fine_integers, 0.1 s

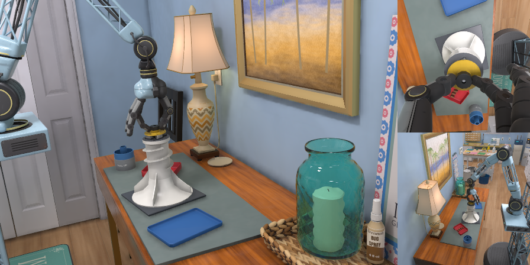R 526 -222 1052, 0 0 -100, -97 25 0, 25, tips 0 -25 175, 30 94 176, 0 23 178, -30 95 176. Camera -22 -1596 1414, 45 85 -26, 87 -49 -8
52648,-22225,105246,19182,-24818,5,2534,0,-2527,17525,3034,9419,17649,0,2337,17771,-3034,9490,17643

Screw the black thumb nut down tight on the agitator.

52633,-22262,105430,19083,-24911,23,1009,0,-729,16824,3034,9485,17608,0,-437,16563,-3034,9531,17643
